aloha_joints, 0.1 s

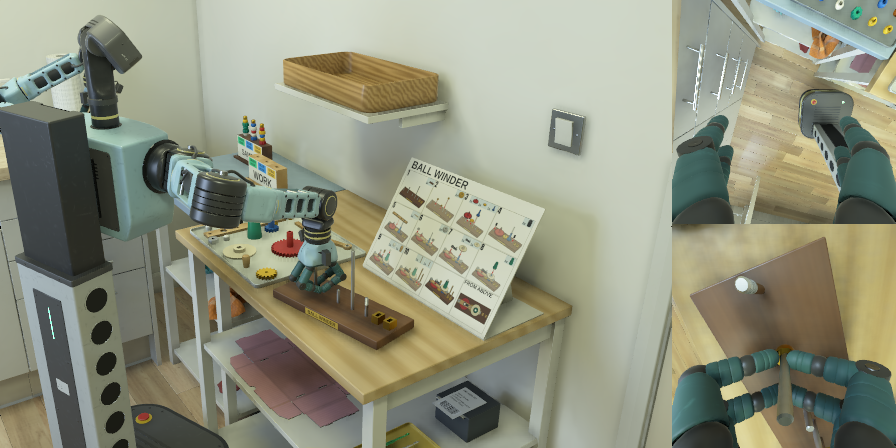R joints 75 129 -94 133 -94 72 -148, 215 -474 830, 0 0 -100, 89 -47 0, 5, tips 19 -12 109, 19 10 107, -19 6 108, -19 -6 108. L joints 78 96 -45 127 -68 115 -53, 301 370 1046, 0 0 -100, 0 -100 0, 112, tips 19 66 131, 19 -66 131, -19 -66 131, -19 66 131. Torso joints 622. Base. Camera -925 -1338 1620, 75 53 -40, 58 -81 0
[1.357, 1.673, -0.791, 2.217, -1.187, 1.999, -0.933, 1.00, 0.019, 0.066, 0.131, 0.019, -0.066, 0.131, -0.019, -0.066, 0.131, -0.019, 0.066, 0.131, 1.304, 2.243, -1.642, 2.315, -1.641, 1.254, -2.579, 0.05, 0.019, -0.012, 0.109, 0.019, 0.010, 0.107, -0.019, 0.006, 0.108, -0.019, -0.006, 0.108, 0.622, 0.000, 0.000, 0.000]

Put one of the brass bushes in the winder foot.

[1.357, 1.669, -0.789, 2.216, -1.187, 2.002, -0.930, 1.00, 0.019, 0.066, 0.131, 0.019, -0.066, 0.131, -0.019, -0.066, 0.131, -0.019, 0.066, 0.131, 1.297, 2.235, -1.659, 2.307, -1.656, 1.234, -2.576, 0.00, 0.019, -0.007, 0.107, 0.019, 0.004, 0.103, -0.019, 0.002, 0.105, -0.019, -0.002, 0.105, 0.621, 0.000, 0.000, 0.000]
